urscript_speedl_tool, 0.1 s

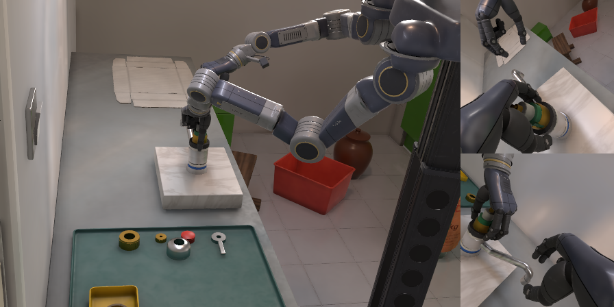R 2 676 1652, -29 94 -18, -80 -34 -49, 46, tips 15 16 124, 24 77 126, 6 78 126, -10 40 67, -22 40 59. L -4 737 1480, 0 100 0, 11 0 -99, 58, tips 14 -10 124, 24 -83 126, 6 -84 126, -10 -42 56, -22 -42 51. Base. Camera 884, 5 46 89, 99 -11 0

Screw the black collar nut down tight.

speedl(in_tool([0.000, 0.000, 0.000, 0.00, 0.00, 0.00]), a=5) # right
rq_move(133) # right
set_thumb([0.000, 0.000, 0.000]) # right
set_index([0.000, 0.000, 0.000]) # right
set_middle([0.000, 0.000, 0.000]) # right
set_ring([0.000, 0.000, 0.000]) # right
set_little([0.000, 0.000, 0.000]) # right
speedl(in_tool([0.005, 0.002, 0.002, -0.01, 0.01, -2.19]), a=5) # left
rq_move(95) # left
set_thumb([0.000, 0.000, 0.000]) # left
set_index([0.000, 0.000, 0.000]) # left
set_middle([0.000, 0.000, 0.000]) # left
set_ring([0.001, 0.006, 0.016]) # left
set_little([-0.002, 0.005, 0.015]) # left
set_base([0.000, 0.000, 0.00])
